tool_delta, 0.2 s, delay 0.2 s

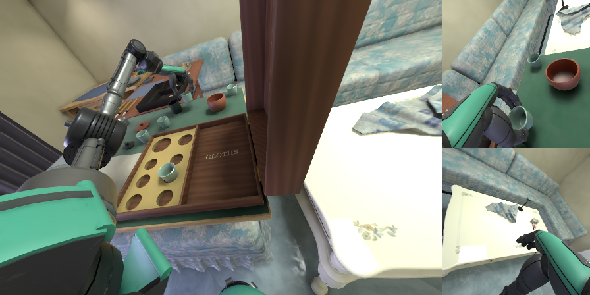R 348 81 -42, 0 100 0, 63 0 77, 96, tips 15 -12 123, 21 106 124, 4 106 125, -13 107 122, -28 104 102. L -228 223 642, 0 100 -1, -72 -1 -69, 41, tips 15 -16 124, 24 -71 125, 7 -73 126, -10 -43 56, -22 -42 51. Base. Head 42 25. Camera 1064, -19 66 72, 96 28 0

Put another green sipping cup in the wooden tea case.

R500500500 L527541464501499508485t500489498i499504499m500507498r500500500l500500500 B500500500
